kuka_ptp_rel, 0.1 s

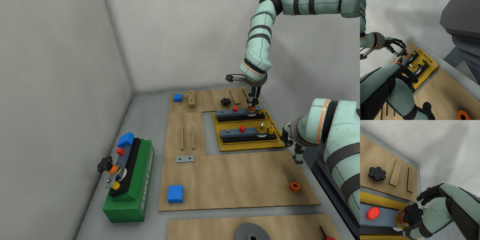R joints 66 73 -87 125 123 -128 -124, 304 -341 84, 0 0 -100, -51 -86 0, 58, tips 12 4 104, 20 75 106, 5 75 105. L joints 65 34 -77 121 76 -62 26, 290 -55 98, -1 0 -100, 1 100 0, 30, tips 13 -10 91, 13 -69 91, 5 -36 62. Torso joints 285. Base. Camera 528 300 501, 8 -79 -60, -99 -2 -11

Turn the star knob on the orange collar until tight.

R: PTP_REL {A1 0.12, A2 -0.12, A3 -0.22, A4 -0.12, A5 0.00, A6 0.09, A7 0.70}
R: GRIP(54.7)
R: SET_thumb({thumb_x 0.1, thumb_y 2.9, thumb_z 0.0})
R: SET_middle({middle_x 0.0, middle_y -3.6, middle_z 0.0})
L: GRIP(30.0)
